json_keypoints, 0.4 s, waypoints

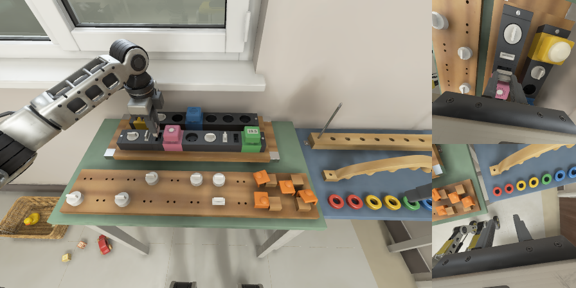R 268 -392 206, 17 0 -98, 0 -100 0, 40. L 506 200 134, 0 0 -100, 100 0 0, 25. Base. Head 2 52. Camera 116 2 541, 62 2 -78, 3 -100 0
{"right": {"points": [246.7, -391.8, 324.6, 267.6, -362.4, 206.3, 267.6, -422.3, 206.6]}, "left": {"points": [505.9, 199.4, 253.5, 528.0, 199.8, 133.5, 483.3, 199.8, 133.6]}, "base": [0.0, 0.0, 0.000], "head": [0.027, 0.900]}

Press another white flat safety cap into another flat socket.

{"right": {"points": [246.7, -391.7, 324.8, 267.6, -362.2, 206.5, 267.6, -422.1, 206.8]}, "left": {"points": [506.4, 198.9, 248.7, 516.0, 199.5, 128.7, 496.0, 199.3, 128.7]}}
